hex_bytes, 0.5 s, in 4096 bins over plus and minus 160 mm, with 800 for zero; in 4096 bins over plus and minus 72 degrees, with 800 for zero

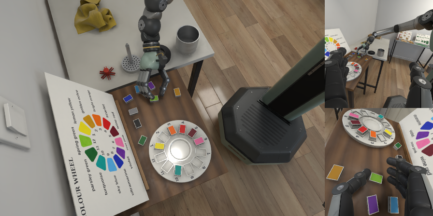R -28 697 336, 7 58 -81, -85 -39 -35, 33, tips 0 -26 145, 23 25 147, 0 25 147, -23 25 146. L 384 421 11, -54 7 84, 83 -10 54, 126, tips 0 76 145, 23 -74 147, 0 -74 147, -23 -74 147. Camera 748, 0 93 37, 100 0 0

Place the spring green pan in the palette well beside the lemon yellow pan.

7477968B3800800800CEF8008358018007B88018007B88018007BF8018008017FF800800800000800800800800800800800800800800800800
